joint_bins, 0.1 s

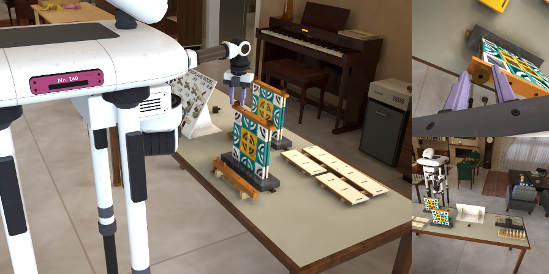R joints -71 103 90 68 78 95 -37, 741 371 275, -1 0 -100, 64 -77 0, 34. Torso joints 681. Base. Camera -163 -996 883, 44 79 -43, 88 -48 2

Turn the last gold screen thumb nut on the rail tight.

128 129 130 129 126 126 89 79 128 128 128 128
